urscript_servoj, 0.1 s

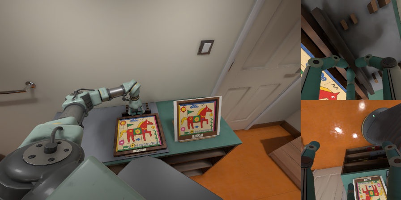R joints 115 85 -83 136 -120 142 90, 266 -383 1098, 0 0 -100, 0 100 0, 142, tips 0 -82 147, 71 41 147, -71 41 147. L joints 53 56 -63 86 -141 101 35, 495 406 798, 0 0 -100, 76 65 0, 15, tips 0 18 132, 13 -7 132, -12 -7 132. Torso joints 376. Base. Camera 96 43 1417, 63 39 -68, 52 -85 0
servoj([2.0048, 1.4857, -1.4518, 2.3685, -2.0987, 2.4768, 1.5704]) # right
rq_move(0) # right
set_thumb([0.000, -0.082, 0.147]) # right
set_index([0.071, 0.041, 0.147]) # right
set_middle([-0.071, 0.041, 0.147]) # right
servoj([0.9249, 0.9688, -1.0915, 1.4937, -2.4607, 1.7661, 0.6105]) # left
rq_move(228) # left
set_thumb([0.000, 0.018, 0.132]) # left
set_index([0.013, -0.007, 0.132]) # left
set_middle([-0.012, -0.007, 0.132]) # left
set_torso([0.376])
set_base([0.000, 0.000, 0.0000])

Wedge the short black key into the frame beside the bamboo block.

rq_move(255) # left
set_thumb([0.000, 0.011, 0.128]) # left
set_index([0.003, -0.002, 0.126]) # left
set_middle([-0.003, -0.002, 0.126]) # left
set_base([0.000, 0.000, -0.0001])
